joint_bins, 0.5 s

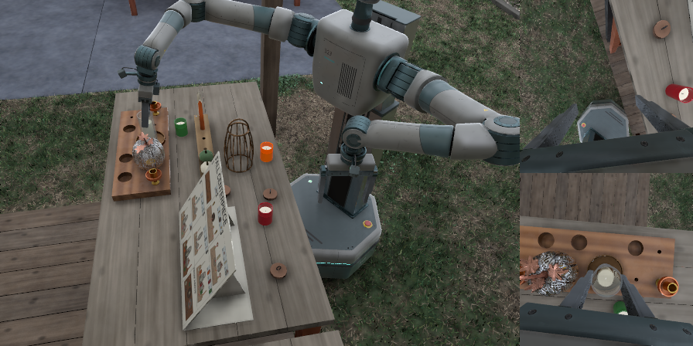R joints 106 55 -113 89 -91 75 -111, 700 -432 136, 16 -12 -98, -59 -81 0, 59. L joints 122 60 -122 132 -82 79 -65, 468 342 149, 0 1 -100, 74 -67 -1, 128. Torso joints 684. Base. Camera 1231 776 1065, -49 -52 -70, -74 68 2

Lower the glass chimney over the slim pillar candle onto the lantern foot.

128 128 128 128 128 128 128 153 128 128 128 128 128 128 128 254 128 128 128 128
